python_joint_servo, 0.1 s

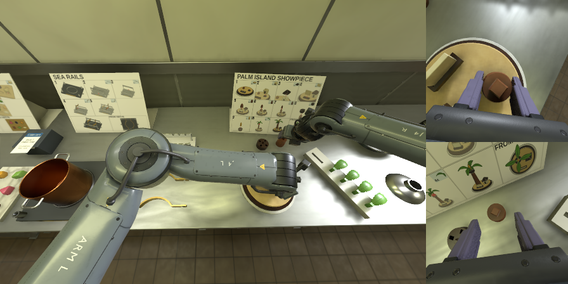R joints 113 48 -125 96 -58 -12 -26, 616 -360 97, 45 -15 -88, -31 -95 0, 58. L joints 100 -17 -106 83 -48 -3 -59, 397 -284 76, 16 -46 -87, -94 -33 0, 45. Torso joints 554. Base. Camera 231 -2 636, 56 -1 -83, -2 -100 0
right.servo_j([1.977, 0.841, -2.188, 1.674, -1.021, -0.216, -0.462])
right.gripper.move(0.058)
left.servo_j([1.743, -0.289, -1.843, 1.441, -0.833, -0.053, -1.034])
left.gripper.move(0.045)
torso.move(0.554)
base.move(0.000, 0.000, 0.000)

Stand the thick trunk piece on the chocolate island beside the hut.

left.servo_j([1.737, -0.290, -1.848, 1.440, -0.829, -0.057, -1.036])
left.gripper.move(0.039)
